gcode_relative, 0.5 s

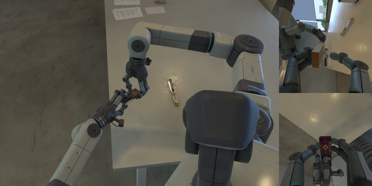R 499 -331 203, 0 13 -99, -100 0 0, 26, tips 0 -22 145, 12 22 147, -12 22 146. L 513 -299 187, -1 -100 -5, 0 5 -100, 19, tips 0 19 130, 12 -17 131, -12 -17 131. Camera 90 169 905, 41 -53 -74, -79 -61 1

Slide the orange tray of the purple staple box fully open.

T1 G91 G1 X0.2 Y0.1 Z2.7 A-5.9 B0.2 C-0.1 S11.6
T2 G91 G1 X-0.2 Y3.6 Z6.7 A-2.5 B0.2 C0.5 S18.7
